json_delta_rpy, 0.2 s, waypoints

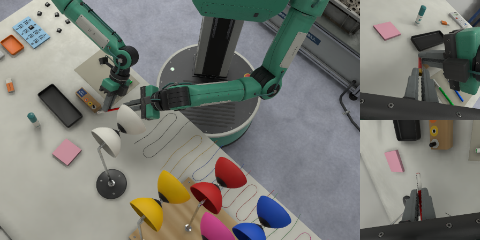R 449 -420 104, 58 -30 -75, -62 44 -65, 6. L 458 -341 148, 0 -84 -55, -96 -14 22, 6. Camera 1059 -175 1437, -41 2 -91, -9 99 6

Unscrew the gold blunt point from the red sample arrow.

{"right": {"position": {"x": -0.3, "y": -0.1, "z": -0.9}, "rotation": {"roll": -0.5, "pitch": 0.2, "yaw": 0.4}, "grip": 0.00}, "left": {"position": {"x": 0.6, "y": 0.2, "z": -0.2}, "rotation": {"roll": -0.2, "pitch": -0.3, "yaw": -0.1}, "grip": 0.00}}
